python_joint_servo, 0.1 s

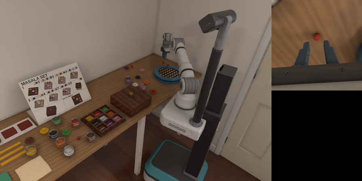R joints 52 64 44 0 72 76, 520 -580 924, 1 0 -100, -79 62 -1, 29. Torso joints 509. Base. Camera -234 1210 1859, 42 -70 -58, -84 -54 5
arm.servo_j([0.903, 1.111, 0.768, 0.008, 1.259, 1.328])
arm.gripper.move(0.029)
torso.move(0.509)
base.move(0.000, 0.000, 0.000)

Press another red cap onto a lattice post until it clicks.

arm.servo_j([0.904, 1.117, 0.776, 0.008, 1.245, 1.326])
